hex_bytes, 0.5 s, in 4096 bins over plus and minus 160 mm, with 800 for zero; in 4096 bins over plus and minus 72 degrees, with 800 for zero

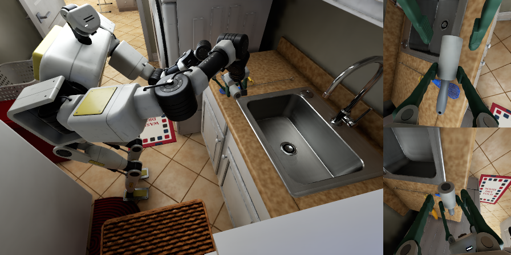R 216 581 730, 21 88 44, -89 35 -28, 74. L 208 624 807, 62 77 -13, -77 58 -26, 49. Camera 1686, -1 77 64, 100 1 0

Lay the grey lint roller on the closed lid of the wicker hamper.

7F97FC9F380080080066B7FF800800800800800AF9
